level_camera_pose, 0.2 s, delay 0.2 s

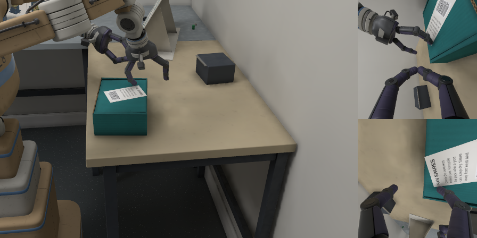R -66 536 1117, 21 93 32, -98 22 0, 85, tips 0 -51 146, 0 51 147. L -141 498 1206, 81 26 -52, -29 96 3, 0, tips 0 8 146, 0 -6 146. Base. Camera 636, 2 52 85, 100 -5 0
R483634529521593532402522500085t500500500i500500500 L465624551581526448471596503000t500500500i500500500 B500500500

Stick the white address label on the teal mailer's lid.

R484634529521593532402522500085 L465630541563570466437572530000t500498499i500503499
